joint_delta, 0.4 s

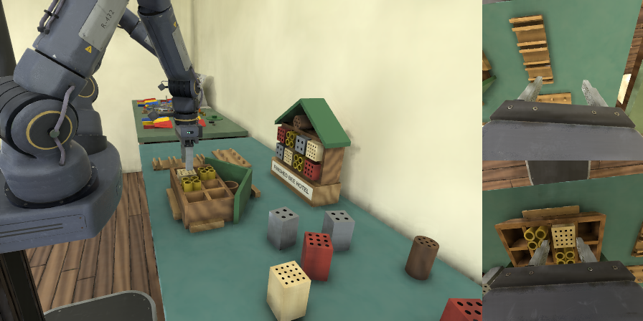R joints -37 43 -4 112 -23 38 53, 361 2 904, 0 0 -100, -1 100 0, 55. L joints 37 26 18 100 -33 53 -12, 425 393 938, 0 -1 -100, 18 98 -1, 80. Torso joints 542. Base. Camera 223 -758 1201, 36 87 -35, 93 -36 4

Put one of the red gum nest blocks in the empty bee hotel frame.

R587450474501499520434517 B500500500
